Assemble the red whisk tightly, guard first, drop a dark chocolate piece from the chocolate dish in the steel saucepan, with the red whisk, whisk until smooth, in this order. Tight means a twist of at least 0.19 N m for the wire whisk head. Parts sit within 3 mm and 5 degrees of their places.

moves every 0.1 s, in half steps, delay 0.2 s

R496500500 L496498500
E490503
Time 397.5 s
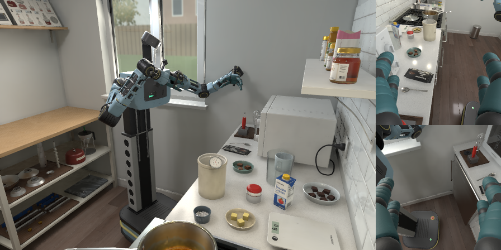C519 R476559594549548573579511439111t519434631i519566631m481566631r481434631e400591553 L571574665465526410406495534112t519566631i519434631m481434631r481566631e529598740

E465512
E430523
E399533
E381539
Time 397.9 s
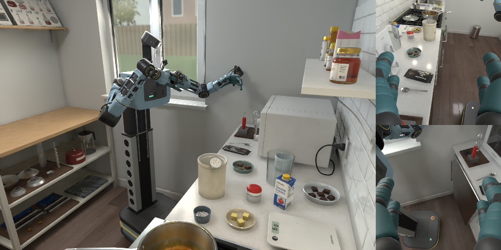C519 R476559594549548573579512439111t519434631i519566631m481566631r481434631e400591553 L571574665465526410406495534112t519566631i519434631m481434631r481566631e529598740

E383539
E403532
E438520
hold
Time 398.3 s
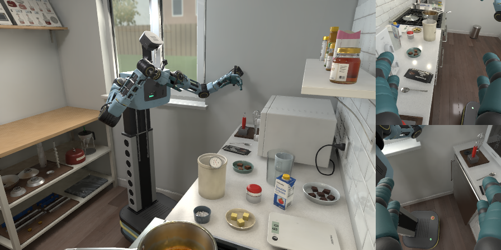C519 R476559594549548573579512439111t519434631i519566631m481566631r481434631e400591553 L571574665465526410406495534112t519566631i519434631m481434631r481566631e529598740

hold
hold
hold
hold
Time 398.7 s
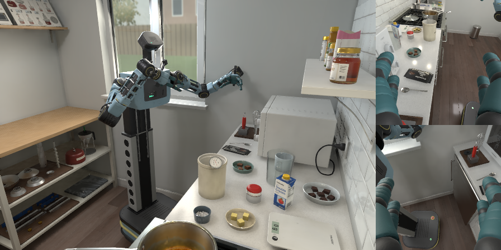C519 R476559594549548573579512439111t519434631i519566631m481566631r481434631e400591553 L571574665465526410406495534112t519566631i519434631m481434631r481566631e529598740

hold
hold
B505496503
B513490509
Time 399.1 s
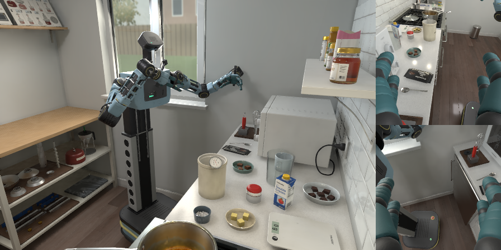C519 R476559594549548573579512439111t519434631i519566631m481566631r481434631e400591553 L571574665465526410406495534112t519566631i519434631m481434631r481566631e529598740

B522482517
L500500490 B531475523
B539469529
B546464533
